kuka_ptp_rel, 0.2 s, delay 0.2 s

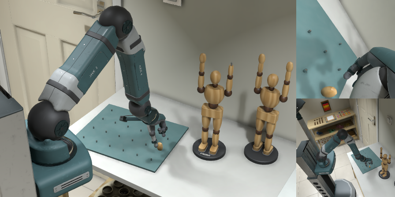R joints -12 48 122 -28 -19, 542 108 61, 9 -18 -98, 89 46 -1, 35, tips 15 12 124, 15 81 125, 6 43 75. Torso joints 626. Camera -395 -1052 1194, 51 67 -54, 80 -60 0

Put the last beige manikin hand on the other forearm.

PTP_REL {A1 0.21, A2 0.61, A3 -0.64, A4 0.37, A5 2.90}
GRIP(27.7)
SET_thumb({thumb_x -0.3, thumb_y 5.3, thumb_z 0.0})
SET_index({index_x 0.1, index_y -5.2, index_z 0.0})
